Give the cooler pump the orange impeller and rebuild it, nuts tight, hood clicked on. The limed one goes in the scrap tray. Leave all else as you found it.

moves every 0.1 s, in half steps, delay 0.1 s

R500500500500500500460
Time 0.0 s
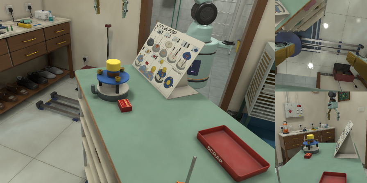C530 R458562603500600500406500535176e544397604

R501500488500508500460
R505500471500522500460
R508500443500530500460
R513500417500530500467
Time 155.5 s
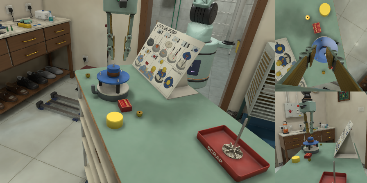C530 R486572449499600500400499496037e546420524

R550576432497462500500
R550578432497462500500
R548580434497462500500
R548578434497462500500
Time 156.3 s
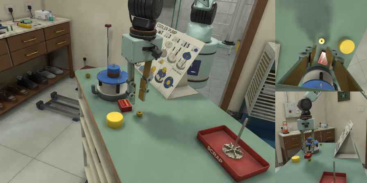C530 R507604421500600501419501441037e550441496

R509514489497478500500
R504504498497492500500
hold
hold
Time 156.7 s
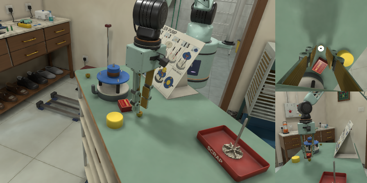C530 R509609417499600501430500428037e551444493

R500508500
R500516500
R500526500
R500530500
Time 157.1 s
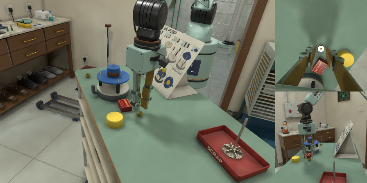C530 R509610417499600500430500428037e551445493

R500524500
R500514500
R500506500
hold
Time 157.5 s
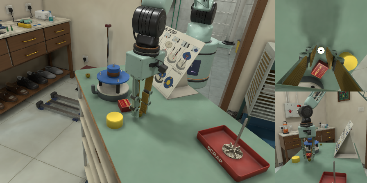C530 R509615417500600500430500428037e549448491

hold
R500500500500500500463
hold
hold
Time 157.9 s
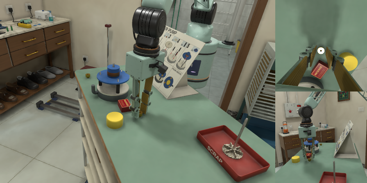C530 R509616417500600500430500428032e549448491

hold
hold
hold
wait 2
R499484502
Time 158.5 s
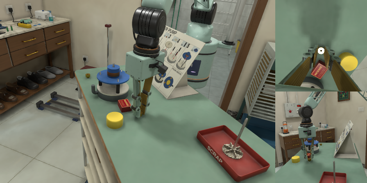C530 R509616417500600500430500428022e549448491

R495466506
R479444524
R463434542501498498500
R451432558
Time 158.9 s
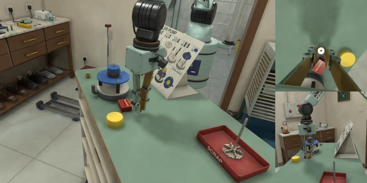C530 R508609419499600500430499428022e550443494

R447436563501498498500
R446438564
R446438564503498500500
R449444559
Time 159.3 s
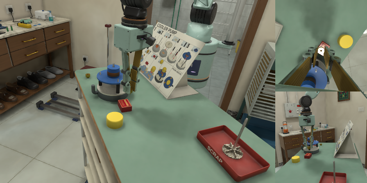C530 R496595432500600498431499427022e546433507

R454450553
R467462540
R479478524503498500500
R490492510
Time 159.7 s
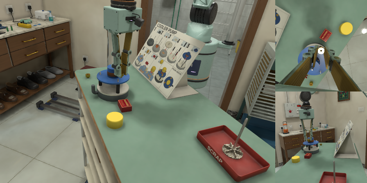C530 R487584443501600499432499427022e543426517

hold
hold
R501500498500500503500
hold
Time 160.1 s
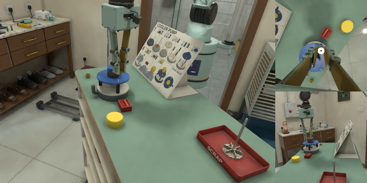C530 R486583444501600500433500426022e543426518

hold
R495512504
R492522507
R494526505
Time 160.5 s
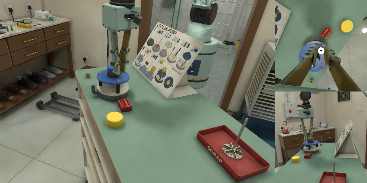C530 R486584444499600500433499426022e543426518

R499520502
R500516500
R500516500
R500514500
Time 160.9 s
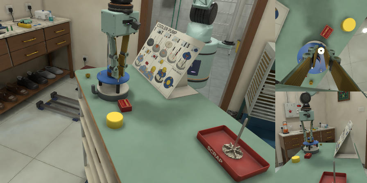C530 R485589445500600500432500426022e541428516

R500514500
R500510500
R500504500
hold
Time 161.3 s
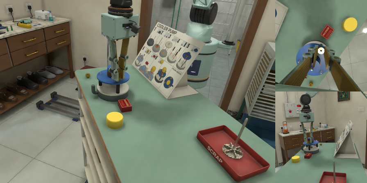C530 R485591445500600500432500426022e540430516

hold
R500502500500534500500
R500502500500568500500
R500502500500564500510
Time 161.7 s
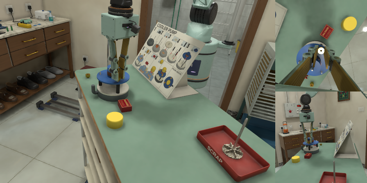C530 R485591445500600500426500433022e540430515

R500502500500532500504
hold
hold
R498498499
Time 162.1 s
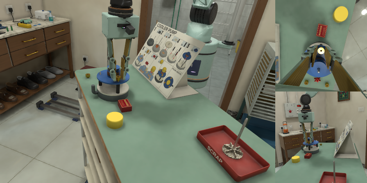C530 R485591445500600500410500457026e540430515

R494496498
R500498487
R510500467
R516500462
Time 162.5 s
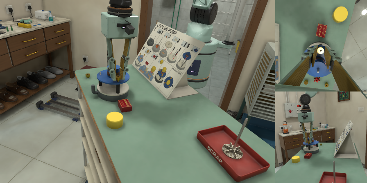C530 R485591444500600500410500457027e540430515

R515500481
R503498520
R482498557
R470500562
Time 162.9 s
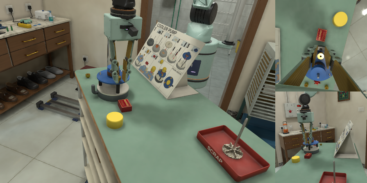C530 R486591443499600500410499457027e541429515

R476498535
R497500485
R519500442
R527500438
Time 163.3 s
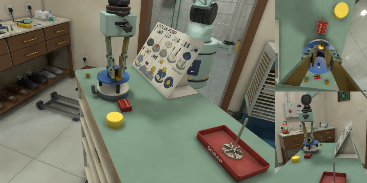C530 R483591448500600499410500457027e539429517

R522502464
R505500514
R482500557
R470498562
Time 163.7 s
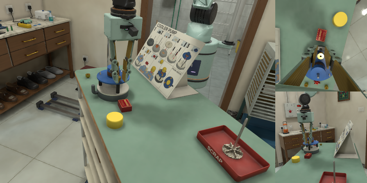C530 R487591442499600500410499457027e541429515

R476498537
R497500485
R519502442
R529500436
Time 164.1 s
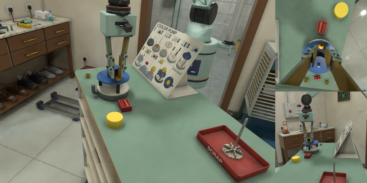C530 R483591448500600499410500457027e539429518

R522502464
R505500514
R480500555
R471500564
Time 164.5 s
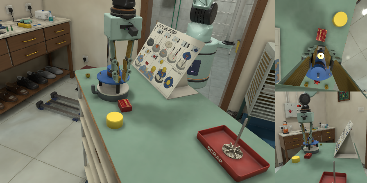C530 R487591441499600500410499457026e542431513

R478500536
R497500485
R519500442
R529500436
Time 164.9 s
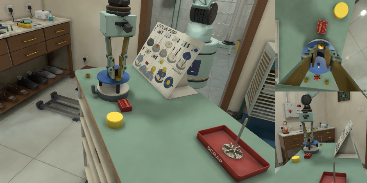C530 R483591448500600499410500457027e539429517

R524502463
R505500514
R479498557
R471498564
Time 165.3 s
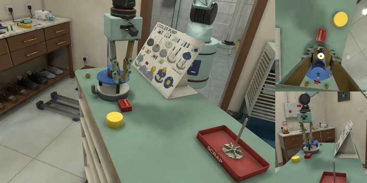C530 R487591441499600501410500457027e542431513

R478498536
R497500485
R519502442
R529502436
